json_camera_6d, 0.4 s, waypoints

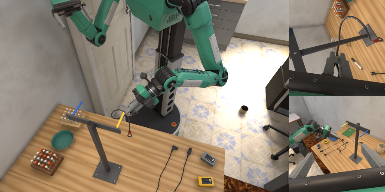R -277 -305 795, 54 82 -18, -80 43 -41, 110. L -63 67 807, -72 67 18, 59 45 68, 11. Camera 1043, 1 -64 -76
{"right": {"position": [-0.277, -0.305, 0.795], "rotation": [0.260, -0.369, -0.892, -0.801, 0.434, -0.413], "gripper": 0.110}, "left": {"position": [-0.063, 0.067, 0.807], "rotation": [-0.375, -0.591, 0.714, 0.585, 0.446, 0.677], "gripper": 0.011}}

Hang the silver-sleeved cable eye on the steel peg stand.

{"right": {"position": [-0.278, -0.305, 0.795], "rotation": [0.260, -0.370, -0.892, -0.801, 0.434, -0.413], "gripper": 0.110}, "left": {"position": [-0.089, 0.039, 0.766], "rotation": [-0.194, -0.310, 0.931, 0.728, 0.590, 0.348], "gripper": 0.000}}
